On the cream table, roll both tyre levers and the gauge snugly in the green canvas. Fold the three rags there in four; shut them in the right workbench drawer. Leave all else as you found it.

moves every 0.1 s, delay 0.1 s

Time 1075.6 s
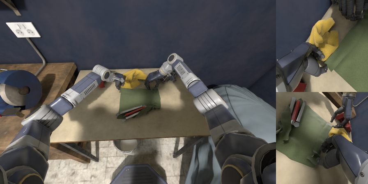C550 R523645381500600500400500499026t515526624i521568625m504567625r487568622l472570609e568593311 L467645385500600500458500409026t515474624i521433626m504433625r487432622l472430609e409598298 E497550

R501485500 L499486500
R501486500e502489504 L499486500
R501489499e501491505 L500489500
L500494499
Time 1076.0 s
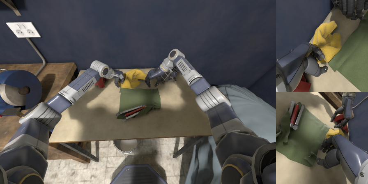C550 R523639382500600500400500499026t515526624i521568625m504567625r487568622l472570609e570590312 L466639385500600500458500409026t515474624i521433626m504433625r487432622l472430609e408596299 E497550

L500498499
hold
R500499499
hold
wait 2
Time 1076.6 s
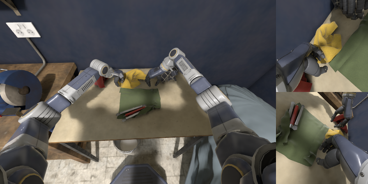C550 R523639382500600500400500499026t515526624i521568625m504567625r487568622l472570609e569590312 L466639385500600500458500409026t515474624i521433626m504433625r487432622l472430609e408596299 E497550

hold
Lt500504501i499494501m500503498r500501500
Lt500516502i498482502m501516486r501512493l502505499
Lt500529501i496470500m502521469r502524476l505520489
Lt501532498i495469497m502519458r502526457l507530471
Lt501524496i496479496m502508465r502513457l505524460
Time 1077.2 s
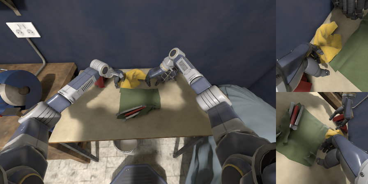C550 R523639382500600500400500499026t515526624i521568625m504567625r487568622l472570609e569590312 L466639385500600500458500409062t515504625i517399625m506456587r490460587l478457589e408596299 E497550

Lt500512497m501503484r501503470l502510466
Lm500501494l500502482
Lm500500497l501500494
R500499497t500496500i500504500m500504500r500504500l500504500 L500499497t500492501i500504501r500500498l501499495
